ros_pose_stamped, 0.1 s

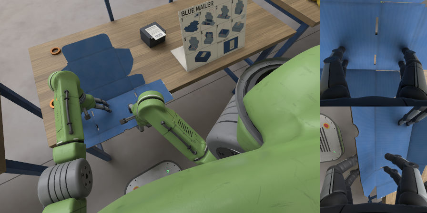R 372 -78 850, 38 12 -92, 93 -2 38, 55, tips 18 -38 147, 18 34 146, -18 34 147, -18 -34 147. L 505 101 814, 1 0 -100, 1 100 0, 126, tips 19 75 147, 18 -75 147, -18 -74 146, -18 75 146. Base. Camera 81 -31 1485, 41 -22 -89, -48 -88 0
right_pose: {position: {x: 0.3722, y: -0.0783, z: 0.8505}, orientation: {x: 0.690, y: 0.694, z: 0.180, w: 0.093}}
right_gripper: {position: 0.0552}
right_thumb: {thumb_x: 0.0184, thumb_y: -0.0376, thumb_z: 0.1470}
right_index: {index_x: 0.0184, index_y: 0.0337, index_z: 0.1463}
right_middle: {middle_x: -0.0184, middle_y: 0.0336, middle_z: 0.1467}
right_ring: {ring_x: -0.0184, ring_y: -0.0337, ring_z: 0.1469}
left_pose: {position: {x: 0.5046, y: 0.1013, z: 0.8144}, orientation: {x: 0.006, y: 1.000, z: 0.000, w: 0.003}}
left_gripper: {position: 0.1261}
left_thumb: {thumb_x: 0.0187, thumb_y: 0.0746, thumb_z: 0.1467}
left_index: {index_x: 0.0184, index_y: -0.0746, index_z: 0.1467}
left_middle: {middle_x: -0.0184, middle_y: -0.0743, middle_z: 0.1464}
left_ring: {ring_x: -0.0184, ring_y: 0.0745, ring_z: 0.1464}
base: {forward: 0.0000, left: 0.0000, turn_left: 0.000}

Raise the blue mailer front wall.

right_pose: {position: {x: 0.3951, y: -0.0789, z: 0.8642}, orientation: {x: 0.697, y: 0.701, z: 0.152, w: 0.006}}
right_gripper: {position: 0.0394}
right_thumb: {thumb_x: 0.0184, thumb_y: -0.0346, thumb_z: 0.1460}
right_index: {index_x: 0.0184, index_y: 0.0327, index_z: 0.1463}
right_middle: {middle_x: -0.0184, middle_y: 0.0326, middle_z: 0.1467}
right_ring: {ring_x: -0.0184, ring_y: -0.0317, ring_z: 0.1470}
left_pose: {position: {x: 0.5023, y: 0.1008, z: 0.7974}, orientation: {x: 0.008, y: 1.000, z: -0.001, w: 0.001}}
left_gripper: {position: 0.1182}
left_thumb: {thumb_x: 0.0178, thumb_y: 0.0711, thumb_z: 0.1482}
left_index: {index_x: 0.0184, index_y: -0.0733, index_z: 0.1470}
left_middle: {middle_x: -0.0184, middle_y: -0.0745, middle_z: 0.1466}
left_ring: {ring_x: -0.0184, ring_y: 0.0705, ring_z: 0.1474}
base: {forward: 0.0001, left: -0.0001, turn_left: 0.000}
